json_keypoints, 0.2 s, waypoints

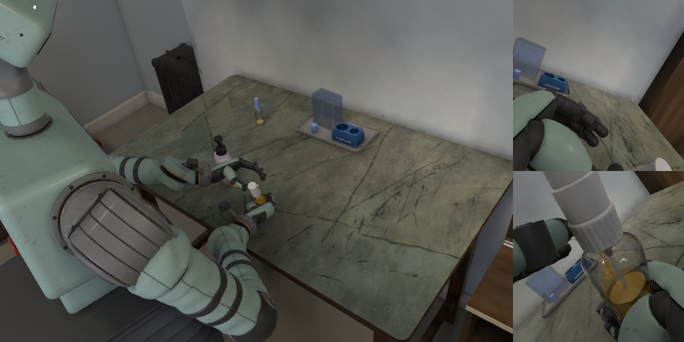R 437 71 82, 51 86 -7, 85 -51 -13, 0, tips -18 19 86, 20 31 66, 5 25 65. L 411 36 158, 33 -89 -31, -94 -35 0, 31, tips 13 -19 100, 17 -63 105, 3 -63 105. Base. Camera -11 -693 887, 39 66 -64, 79 -60 -14
{"right": {"points": [375.9, -32.3, 90.5, 428.1, 75.9, 83.0, 445.1, 65.7, 80.4], "thumb": [-17.8, 18.7, 86.0], "index": [20.0, 30.5, 65.7], "middle": [5.4, 25.4, 65.0]}, "left": {"points": [370.9, 143.0, 195.2, 386.6, 27.2, 157.8, 434.6, 45.1, 157.8], "thumb": [13.4, -19.2, 99.8], "index": [17.4, -62.9, 105.4], "middle": [3.1, -63.1, 105.1]}, "base": [0.0, 0.0, 0.000]}

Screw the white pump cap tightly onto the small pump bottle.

{"right": {"points": [377.3, -28.4, 93.9, 429.9, 79.4, 82.6, 447.0, 68.8, 80.0], "thumb": [-17.0, 18.9, 86.5], "index": [19.8, 31.6, 60.4], "middle": [4.9, 25.4, 60.5]}, "left": {"points": [369.0, 139.7, 194.5, 378.4, 21.4, 157.2, 440.1, 44.7, 157.2], "thumb": [11.7, -4.0, 100.8], "index": [17.3, -62.8, 105.4], "middle": [3.1, -62.5, 105.2]}}
